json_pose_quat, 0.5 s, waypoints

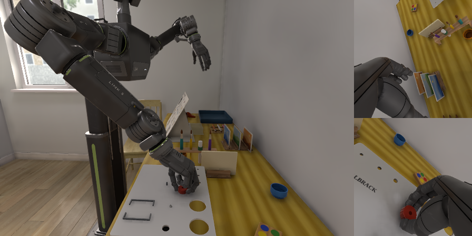R 407 -439 102, 0 0 -100, 100 5 0, 19, tips 13 23 105, 20 55 106, 5 55 105, -9 34 53, -18 33 48. L 402 101 440, 6 47 -88, -56 74 36, 81, tips 13 10 103, 18 -89 104, 3 -90 105, -11 -90 102, -24 -88 86. Base. Camera 472 -848 406, -19 95 -25, 98 19 0
{"right": {"position": [0.407, -0.439, 0.102], "rotation": [0.002, 0.690, 0.724, 0.001], "gripper": 0.019, "thumb": [0.013, 0.023, 0.105], "index": [0.020, 0.055, 0.106], "middle": [0.005, 0.055, 0.105], "ring": [-0.009, 0.034, 0.053], "little": [-0.018, 0.033, 0.048]}, "left": {"position": [0.402, 0.101, 0.440], "rotation": [0.102, -0.279, 0.928, 0.224], "gripper": 0.081, "thumb": [0.013, 0.010, 0.103], "index": [0.018, -0.089, 0.104], "middle": [0.003, -0.090, 0.105], "ring": [-0.011, -0.090, 0.102], "little": [-0.024, -0.088, 0.086]}, "base": [0.000, 0.000, 0.000]}

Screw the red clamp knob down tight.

{"right": {"position": [0.408, -0.440, 0.103], "rotation": [-0.001, 0.891, 0.455, 0.000], "gripper": 0.004, "thumb": [0.014, 0.037, 0.101], "index": [0.019, 0.047, 0.103], "middle": [0.005, 0.049, 0.103], "ring": [-0.008, 0.034, 0.049], "little": [-0.017, 0.033, 0.046]}}
